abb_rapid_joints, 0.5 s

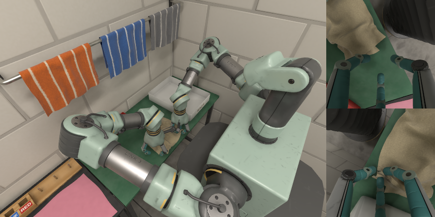R joints 102 31 -128 126 -117 69 -105, 365 -146 833, -5 0 -100, 100 0 -5, 18, tips 0 -20 146, 13 7 144, -14 8 144. L joints 106 17 -119 123 -110 72 -97, 370 51 885, 0 0 -100, -100 0 0, 52, tips 0 34 147, 29 -17 147, -29 -16 147. Torso joints 348. Base. Camera 49 362 1625, 45 -53 -72, -78 -62 -3
T_ROB_R: MoveAbsJ [101.6,30.6,-127.5,125.9,-117.0,68.9,-105.4], vmax, fine, tool0;
T_ROB_R: g_MoveTo 18.0;
T_ROB_R: Set_thumb [0.0,-19.9,145.7];
T_ROB_R: Set_index [13.2,7.1,144.1];
T_ROB_R: Set_middle [-14.2,7.5,144.1];
T_ROB_L: MoveAbsJ [106.1,16.6,-119.5,122.8,-109.9,71.9,-97.4], vmax, fine, tool0;
T_ROB_L: g_MoveTo 51.5;
T_ROB_L: Set_thumb [0.0,33.6,146.8];
T_ROB_L: Set_index [29.5,-16.8,146.6];
T_ROB_L: Set_middle [-29.4,-16.5,146.9];
Set_torso [347.8];
Set_base [0.0,0.0,0.0];

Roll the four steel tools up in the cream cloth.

T_ROB_R: MoveAbsJ [101.3,30.5,-127.7,125.6,-117.1,68.7,-105.5], vmax, fine, tool0;
T_ROB_R: g_MoveTo 2.2;
T_ROB_R: Set_thumb [0.0,-12.3,143.5];
T_ROB_R: Set_index [7.5,3.9,141.9];
T_ROB_R: Set_middle [-8.0,4.5,141.9];
T_ROB_L: MoveAbsJ [106.1,16.6,-119.4,122.9,-109.9,71.9,-97.3], vmax, fine, tool0;
T_ROB_L: g_MoveTo 51.8;
T_ROB_L: Set_thumb [0.0,34.4,147.1];
T_ROB_L: Set_index [29.5,-16.8,147.0];
T_ROB_L: Set_middle [-29.8,-16.6,147.0];
